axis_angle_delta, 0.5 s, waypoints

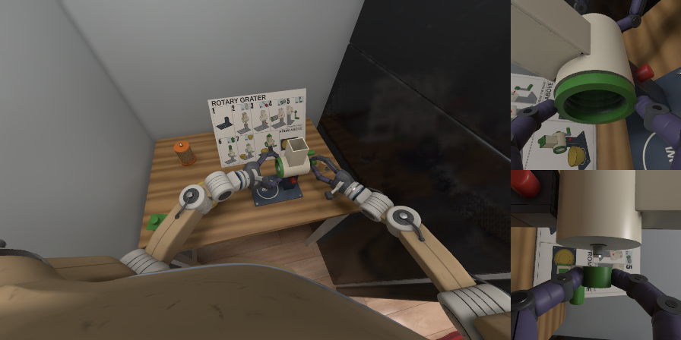R 508 -146 154, 68 72 -9, 10 4 99, 19, tips 0 -17 145, 0 19 146. L 461 -11 156, 64 -67 -36, -66 -25 -71, 72, tips 0 44 146, 0 -44 147. Base. Camera 87 10 660, 57 9 -82, 15 -99 0

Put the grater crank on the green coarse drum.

right position: -0.3 0.9 0.0; rotation: 0.11 0.11 -0.99 0.5; gripper: 0.5; thumb: 0.0 2.3 -1.1; index: 0.0 -3.2 -1.7
left position: 0.0 0.0 0.0; rotation: -0.81 -0.24 0.53 0.1; gripper: 5.8; thumb: 0.0 -1.6 -0.2; index: 0.0 2.2 -0.3
base: 0.0 0.0 0.0
